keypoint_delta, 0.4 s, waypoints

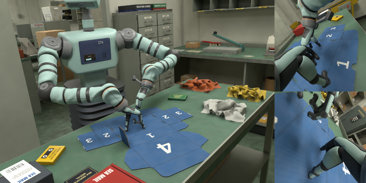R -43 497 962, 3 100 -9, 99 -1 17, 47, tips 7 -2 105, 10 78 107, 5 37 58. L -32 459 1088, -30 95 3, 16 2 99, 24, tips 13 -14 90, 13 -65 92, 5 -36 62. Base. Camera 510, -2 32 95, 100 7 0

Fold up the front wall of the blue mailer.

R499514498502500503494502502t506502501i502501500m500500498 L465509528512503507485497506t500500500m500500500 B500500500
